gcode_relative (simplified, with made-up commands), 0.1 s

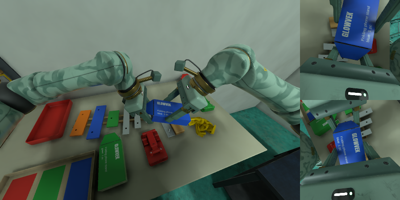R 442 -62 961, 1 59 -81, 100 -2 0, 76. L 443 3 930, 1 -43 -90, -100 0 -2, 54. Base. Camera 210 1 1238, 71 1 -71, 1 -100 0

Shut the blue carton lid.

T1 G91 G1 X0.0 Y0.0 Z0.0 A0.0 B0.0 C0.0 S66.8
T2 G91 G1 X-0.8 Y-0.6 Z-1.9 A2.7 B0.0 C-0.1 S51.3
